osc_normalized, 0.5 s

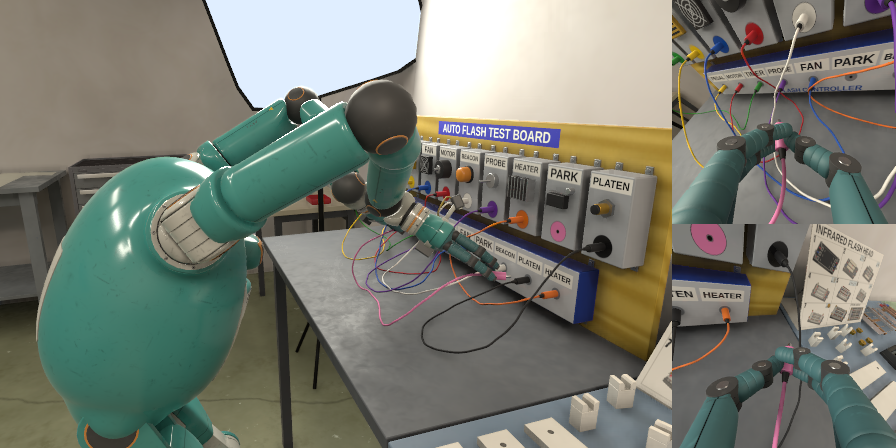R 559 -293 160, 68 -52 -52, -37 -86 36, 0, tips 0 -8 144, 12 -1 143, -12 15 147. L 549 66 154, 73 42 -54, 25 -90 -36, 0, tips 0 8 145, 12 1 143, -12 -15 147. Base. Camera 44 -977 462, 30 92 -25, 95 -31 -2

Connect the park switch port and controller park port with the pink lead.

[0.244, 0.174, 0.209, -0.005, 0.003, 0.500, 1.00, 0.000, 0.000, 0.000, 0.000, 0.000, 0.000, 0.000, 0.000, 0.000, 0.176, -0.318, -0.217, -0.002, 0.002, -0.513, 1.00, 0.000, 0.006, 0.000, 0.000, 0.000, 0.000, 0.000, 0.000, 0.000, 0.000, 0.000, 0.000]
